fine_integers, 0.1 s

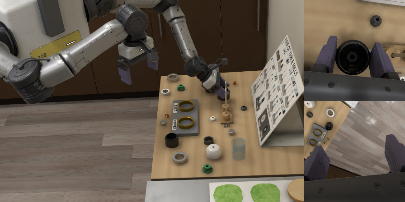R 524 34 1364, 0 0 -100, 0 -100 0, 94. L 329 613 907, 54 45 -71, 64 -77 0, 54. Base. Camera 1549 -704 2127, -66 49 -57, 66 75 -11
52448,3383,136391,-31411,-2,-1,9400,32902,61324,90718,-25253,-9074,-10422,5431,0,0,0

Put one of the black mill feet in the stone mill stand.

52438,3367,136382,-31418,-5,-1,9400,30582,57978,93387,-25268,-9079,-10407,4500,3,-2,-1
